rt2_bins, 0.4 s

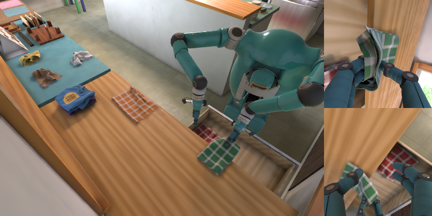R 457 -208 909, 16 13 -98, -89 -40 -20, 60, tips 0 -39 146, 12 38 147, -12 38 147. L 454 -1 835, 73 -10 -68, 67 -9 73, 0, tips 0 7 144, 12 -10 145, -12 -10 146. Base. Camera 1119 30 1761, -55 -39 -74, -57 82 0

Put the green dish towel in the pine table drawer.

0 128 128 128 128 128 128 133 128 128 128 128 128 128 128 128 128 118 144 151 133 162 127 255 128 128 128 128 128 128 128 128 128 128 128 128
